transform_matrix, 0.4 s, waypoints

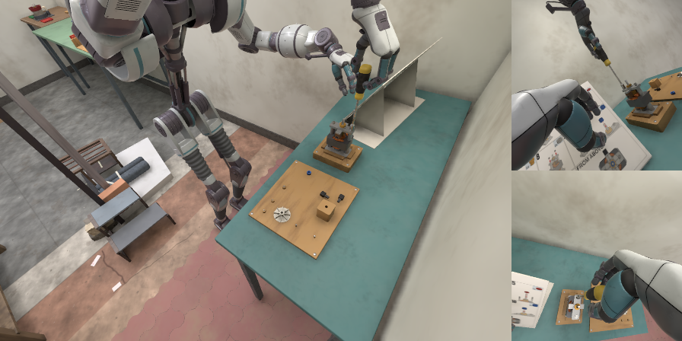R 602 190 1149, -25 10 -96, 88 -40 -27, 40, tips 21 28 153, 34 89 154, 9 89 155. L 498 394 958, 53 -31 -79, -67 41 -61, 41, tips 21 -28 153, 30 -89 155, 6 -89 154. Base. Camera 802 -479 1524, -48 45 -76, 78 62 -12
right matrix: 0.410 0.878 -0.248 0.602 0.912 -0.397 0.100 0.190 -0.010 -0.267 -0.964 1.149; gripper: 0.040; thumb: 0.021 0.028 0.153; index: 0.034 0.089 0.154; middle: 0.009 0.089 0.155
left matrix: -0.517 -0.672 0.529 0.498 -0.856 0.412 -0.313 0.394 -0.008 -0.615 -0.789 0.958; gripper: 0.041; thumb: 0.021 -0.028 0.153; index: 0.030 -0.089 0.155; middle: 0.006 -0.089 0.154
base: 0.000 0.000 0.000

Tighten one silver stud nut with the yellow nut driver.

right matrix: -0.444 0.863 -0.243 0.602 0.896 0.429 -0.114 0.189 0.006 -0.268 -0.963 1.150; gripper: 0.041; index: 0.034 0.088 0.154; middle: 0.009 0.088 0.155
left matrix: -0.517 -0.673 0.529 0.498 -0.856 0.413 -0.312 0.394 -0.009 -0.614 -0.789 0.958; thumb: 0.022 -0.027 0.153; index: 0.030 -0.088 0.154; middle: 0.005 -0.089 0.154
